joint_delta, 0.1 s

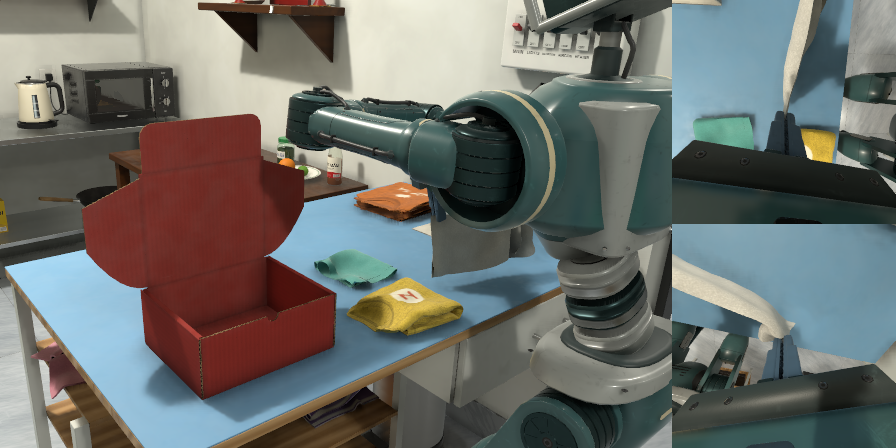R joints 77 79 -79 130 -90 93 -156, 317 -308 161, -8 0 -100, 46 -89 -4, 2. L joints 92 11 -96 98 95 -70 -15, 380 -82 162, -5 -25 -97, -98 21 0, 2. Torso joints 408. Base. Camera -428 869 570, 72 -60 -33, -63 -78 3

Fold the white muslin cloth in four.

R486473493448486492479498 L481486497449504500467498 B500500500
